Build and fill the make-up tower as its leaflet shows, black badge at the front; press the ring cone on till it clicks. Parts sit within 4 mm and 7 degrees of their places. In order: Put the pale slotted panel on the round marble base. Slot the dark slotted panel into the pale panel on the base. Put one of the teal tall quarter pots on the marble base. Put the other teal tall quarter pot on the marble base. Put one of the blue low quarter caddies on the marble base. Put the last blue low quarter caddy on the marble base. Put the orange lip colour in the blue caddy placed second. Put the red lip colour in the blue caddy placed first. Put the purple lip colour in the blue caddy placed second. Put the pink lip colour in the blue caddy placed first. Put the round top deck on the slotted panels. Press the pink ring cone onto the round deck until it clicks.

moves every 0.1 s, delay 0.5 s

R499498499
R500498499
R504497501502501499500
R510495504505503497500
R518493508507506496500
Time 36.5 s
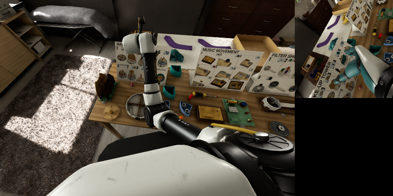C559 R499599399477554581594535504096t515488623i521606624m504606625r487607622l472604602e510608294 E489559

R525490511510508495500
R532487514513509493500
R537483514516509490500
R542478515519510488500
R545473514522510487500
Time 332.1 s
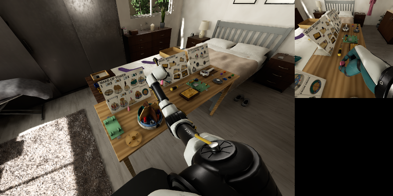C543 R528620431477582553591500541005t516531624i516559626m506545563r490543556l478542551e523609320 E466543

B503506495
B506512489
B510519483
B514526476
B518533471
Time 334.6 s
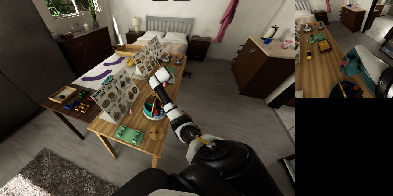C545 R535625422478584550592500539005t516531624i516559626m506545563r490543556l478542551e536613306 E466543

B509517485
R495485497 B505511491
R493483497505498501500
hold
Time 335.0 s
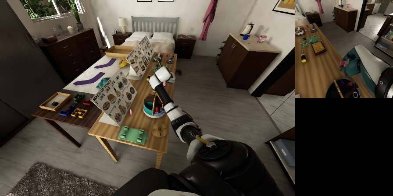C545 R534622423477582552591500541005t516531624i516559626m506545563r490543556l478542551e537612307 E466543

hold
hold
R490483497
hold
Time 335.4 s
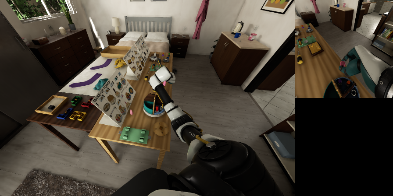C545 R534623422477583551592500540005t516531624i516559626m506545563r490543556l478542551e538613307 E466543

R491484497
hold
hold
R491486482503502500500
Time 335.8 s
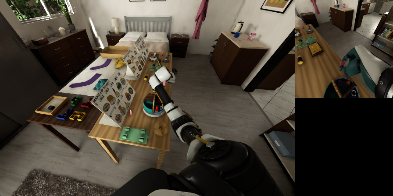C545 R533622422477582552591500540005t516531624i516559626m506545563r490543556l478542551e536613307 E466543

R489486466502507500500
R487488451501511500500
R486489443501514500500
R487503440501518500500
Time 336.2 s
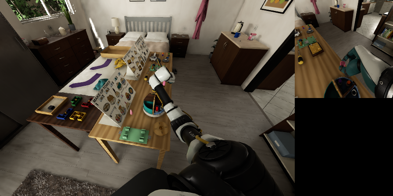C545 R533622422477582552591500540005t516531624i516559626m506545563r490543556l478542551e537613307 E466543

R491521445501521500500
R497542463500521499500
R501551482500518499500
R504551493499514499500
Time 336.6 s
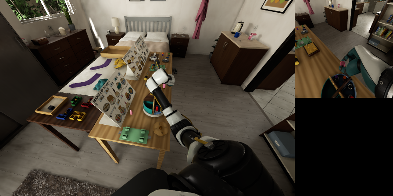C545 R531620408484582554596500528005t516531624i516559626m506545563r490543556l478542551e535620300 E466543

R505545497499511500500
R504535499500508500500
R502526499500506499500
R500515499500503499500
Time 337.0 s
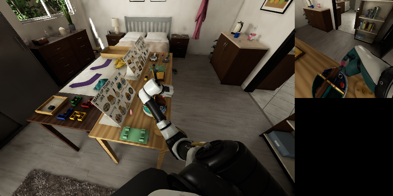C545 R530631390500581558600500500005t516531624i516559626m506545563r490543556l478542551e529628289 E466543

hold
R498500498
hold
hold
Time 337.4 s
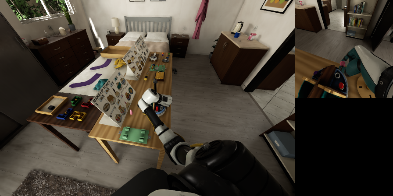C545 R533648390509582557599501484005t516531624i516559626m506545563r490543556l478542551e527628287 E466543

hold
hold
hold
R498498498
